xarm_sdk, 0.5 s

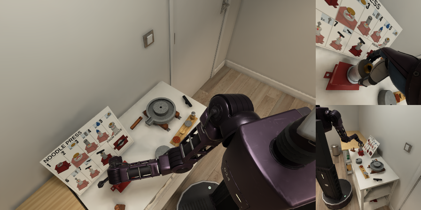R 494 -292 164, 0 0 -100, 16 -99 0, 58, tips 11 4 105, 20 74 105, 5 74 105, -7 33 48, -18 34 43. Base. Camera 315 74 1097, -11 -59 -80, -96 27 -7
arm.set_servo_cartesian([493.8, -291.6, 164.4, -179.9, -0.1, 9.3])
arm.set_gripper_position(606)
arm.move_thumb(11.5, 4.0, 104.5)
arm.move_index(19.7, 74.1, 105.2)
arm.move_middle(5.1, 74.1, 105.1)
arm.move_ring(-7.4, 33.1, 48.0)
arm.move_little(-18.1, 33.6, 43.3)
base.move(0.0, 0.0, 0.0)

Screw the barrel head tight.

arm.set_servo_cartesian([492.6, -291.6, 164.9, -179.9, -0.1, 68.3])
arm.set_gripper_position(696)
arm.move_thumb(12.6, 0.0, 104.5)
arm.move_index(19.8, 78.9, 105.2)
arm.move_middle(5.1, 79.2, 105.2)
arm.move_ring(-8.6, 33.6, 53.6)
arm.move_little(-18.1, 32.6, 47.4)
base.move(0.0, 0.1, 0.0)
